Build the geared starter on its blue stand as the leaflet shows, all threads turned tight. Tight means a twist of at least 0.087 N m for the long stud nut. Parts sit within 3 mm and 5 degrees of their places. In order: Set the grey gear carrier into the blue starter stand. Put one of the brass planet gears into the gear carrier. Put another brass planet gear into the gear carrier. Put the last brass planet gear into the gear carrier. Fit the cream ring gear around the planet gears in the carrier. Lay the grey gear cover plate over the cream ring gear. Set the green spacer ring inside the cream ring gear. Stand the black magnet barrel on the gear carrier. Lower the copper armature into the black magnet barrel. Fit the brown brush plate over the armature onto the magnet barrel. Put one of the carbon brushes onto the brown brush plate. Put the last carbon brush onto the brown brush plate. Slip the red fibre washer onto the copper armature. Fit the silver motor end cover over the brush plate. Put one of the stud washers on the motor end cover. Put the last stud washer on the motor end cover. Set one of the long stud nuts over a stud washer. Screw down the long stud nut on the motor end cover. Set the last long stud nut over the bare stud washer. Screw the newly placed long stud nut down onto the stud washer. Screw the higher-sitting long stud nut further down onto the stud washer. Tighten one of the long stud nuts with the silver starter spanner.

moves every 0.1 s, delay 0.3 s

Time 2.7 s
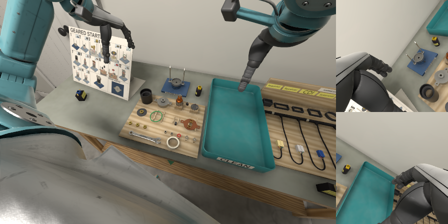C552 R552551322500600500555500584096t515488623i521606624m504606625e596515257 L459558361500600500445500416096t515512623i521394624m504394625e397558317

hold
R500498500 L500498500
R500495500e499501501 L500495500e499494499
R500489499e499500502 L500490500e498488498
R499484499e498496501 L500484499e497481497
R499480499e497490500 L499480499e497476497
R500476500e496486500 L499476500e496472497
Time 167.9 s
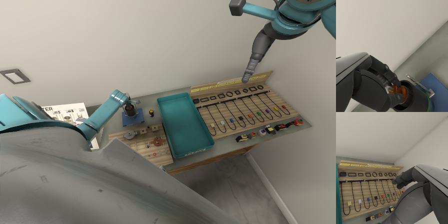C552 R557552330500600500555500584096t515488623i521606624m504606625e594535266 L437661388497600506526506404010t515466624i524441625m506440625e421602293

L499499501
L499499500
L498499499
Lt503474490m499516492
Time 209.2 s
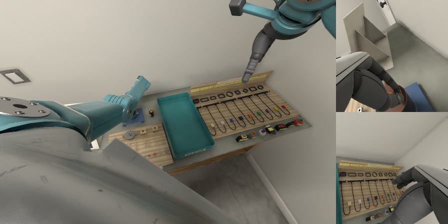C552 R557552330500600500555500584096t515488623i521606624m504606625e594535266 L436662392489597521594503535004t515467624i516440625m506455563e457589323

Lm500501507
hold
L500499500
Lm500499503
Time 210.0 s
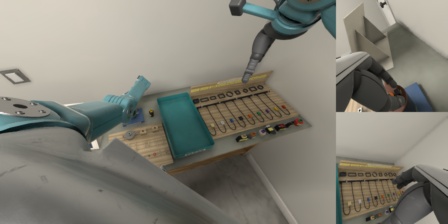C552 R557552330500600500555500584096t515488623i521606624m504606625e594535266 L436661392489597521594503535010t515471624i515435625m507456571e457590323

L500486500
L500481500
L500480499
L500486500
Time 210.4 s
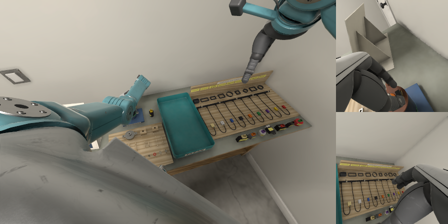C552 R557552330500600500555500584096t515488623i521606624m504606625e594535266 L436659392489597521594503535010t515471624i515435625m507456574e457591322

L500495500
hold
hold
Li500499500
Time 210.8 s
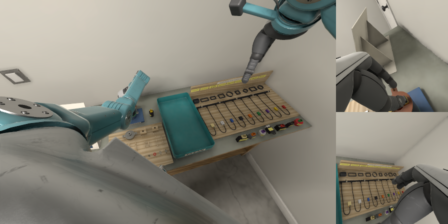C552 R557552330500600500555500584096t515488623i521606624m504606625e594535266 L436653392489597521594503535010t515471624i515435625m507456574e455593320

Lt499505501i499494501
Lt499517502i499481502
Lt499531501i499468500
Lt500534498i500469498
Lt501527496i501477496
Lt501515497
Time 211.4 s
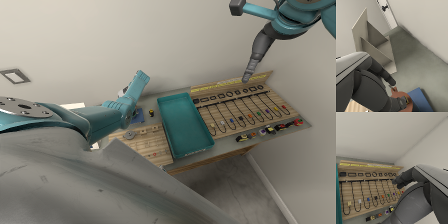C552 R557552330500600500555500584096t515488623i521606624m504606625e594535266 L436653392489597521594503535025t514480626i514424627m507456574e455593320

hold
hold
Li500499500
hold
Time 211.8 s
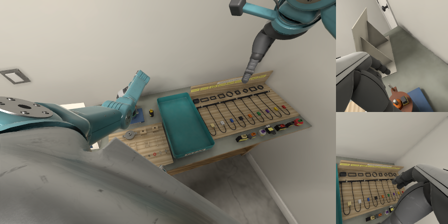C552 R557552330500600500555500584096t515488623i521606624m504606625e594535266 L436653392489597521594503535071t515512623i515396624m507456574e455593320

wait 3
L505503492499504500500t500497501i500508502
L510507483498508500500t500492502i500514502
L516512474497512500500t500489501i500516498
L519513469497515500500t500489501i500512494
